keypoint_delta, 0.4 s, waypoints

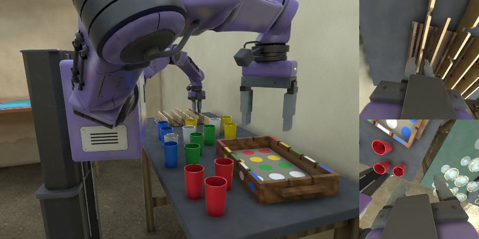R 176 135 514, 0 100 0, 79 0 -61, 75. L 95 323 1505, 0 100 0, -94 0 -33, 22. Base. Camera 384, -1 24 97, 100 3 0

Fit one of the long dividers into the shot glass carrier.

R500500500 L500512499500500502500500502 B500500500
